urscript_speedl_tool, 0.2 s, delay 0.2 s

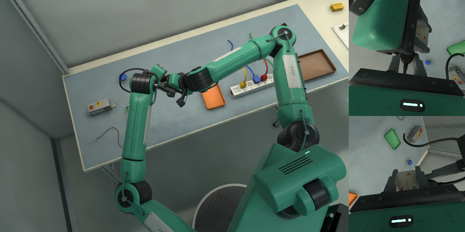R -79 1023 584, -67 70 22, -71 -70 5, 39. L -96 974 612, 18 77 62, -60 58 -55, 29. Camera 1315, -3 91 41, 100 4 0

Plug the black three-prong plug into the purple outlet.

speedl(in_tool([-0.001, -0.013, 0.000, -0.02, -0.02, 0.11]), a=5) # right
rq_move(186) # right
speedl(in_tool([-0.028, 0.002, -0.022, 0.00, 0.00, 0.00]), a=5) # left
rq_move(255) # left
